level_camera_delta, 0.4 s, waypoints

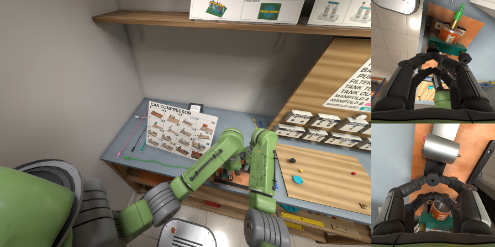R 320 684 308, 0 100 0, 4 0 -100, 21, tips 18 -19 146, 18 19 146, -18 5 141, -18 -5 141. L 222 611 255, 26 97 1, 0 -1 100, 0, tips 18 4 145, 18 -5 146, -18 -5 146, -18 5 146. Base. Camera 754, 0 74 67, 100 0 0

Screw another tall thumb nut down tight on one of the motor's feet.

R500500506500527499484t500526487i500464481m500479488r500521488 L498512500498498501500t500483492i500527486m500524486r500476486 B500500500
